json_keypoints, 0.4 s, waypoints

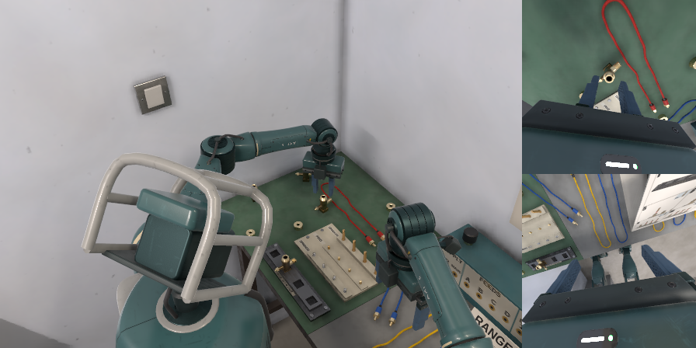R 413 -51 267, 0 0 -100, 0 -100 0, 110. L 534 474 85, 0 0 -100, 72 -70 0, 36. Base. Camera -5 -517 1096, 26 73 -64, 92 -39 -8
{"right": {"points": [413.4, -51.1, 387.3, 413.5, 14.0, 267.3, 413.4, -116.0, 267.2]}, "left": {"points": [534.7, 473.5, 205.2, 554.2, 454.3, 85.1, 514.3, 493.2, 85.3]}, "base": [0.0, 0.0, 0.000]}

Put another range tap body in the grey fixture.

{"right": {"points": [413.2, -51.1, 387.3, 413.3, 14.0, 267.3, 413.2, -116.0, 267.2]}, "left": {"points": [535.1, 475.0, 183.6, 555.3, 455.3, 63.7, 515.5, 494.2, 63.5]}}
